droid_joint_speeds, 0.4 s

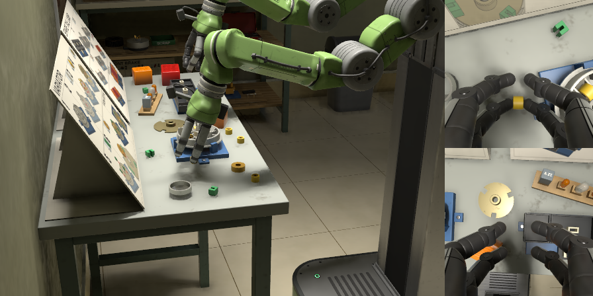R joints -11 -23 73 70 134 125 -128, 529 -117 141, 34 3 -94, 8 -100 0, 30, tips 18 -23 146, 18 23 147, -18 23 146, -18 -23 147. L joints 5 -2 41 69 152 107 -142, 597 213 42, 34 -8 -94, -24 -97 -1, 10, tips 18 13 147, 18 -12 146, -18 -14 147, -18 14 147. Torso joints 755. Base. Camera 748 1464 605, -17 -90 -40, -98 19 -1

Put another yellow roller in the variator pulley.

[0.00, 0.00, 0.00, 0.00, 0.00, 0.00, 0.00, 0.77, 0.000, 0.000, 0.000, 0.000, 0.000, 0.000, 0.000, 0.000, 0.000, 0.000, 0.000, 0.000, -0.47, -0.07, 0.30, 0.08, -0.43, 0.37, -0.22, 0.92, 0.000, 0.000, 0.000, 0.000, 0.000, 0.000, 0.000, 0.002, 0.000, 0.000, 0.000, 0.000, 0.000, 0.000, 0.000, 0.000]
